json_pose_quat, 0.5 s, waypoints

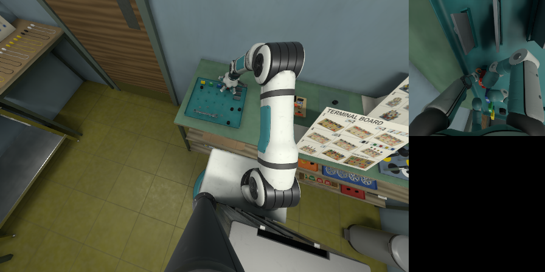R 709 235 32, 31 12 -94, -42 91 -2, 20, tips 0 -1 146, 25 -8 108, 16 22 108, -16 22 108, -26 -8 108. Base. Camera -3 203 818, 35 10 -93, 28 -96 0
{"arm": {"position": [0.709, 0.235, 0.032], "rotation": [0.169, -0.212, 0.962, 0.026], "gripper": 0.020, "thumb": [0.000, -0.001, 0.146], "index": [0.025, -0.008, 0.108], "middle": [0.016, 0.022, 0.108], "ring": [-0.016, 0.022, 0.108], "little": [-0.026, -0.008, 0.108]}, "base": [0.000, 0.000, 0.000]}

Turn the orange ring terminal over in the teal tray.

{"arm": {"position": [0.709, 0.235, 0.018], "rotation": [0.170, -0.213, 0.962, 0.026], "gripper": 0.022, "thumb": [0.000, 0.000, 0.146], "index": [0.026, -0.008, 0.108], "little": [-0.026, -0.009, 0.109]}, "base": [0.000, -0.001, 0.000]}
